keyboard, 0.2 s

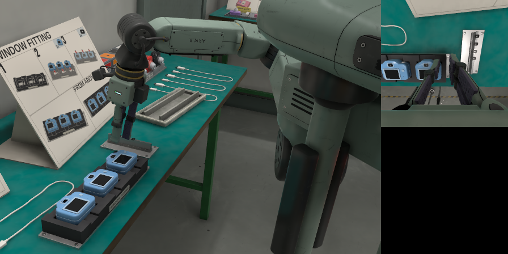R -135 467 906, -15 99 5, 33 0 94, 21. Base. Camera 556, 3 44 90, 100 -7 0

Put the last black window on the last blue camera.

> d15 f3 w40 k2 l4
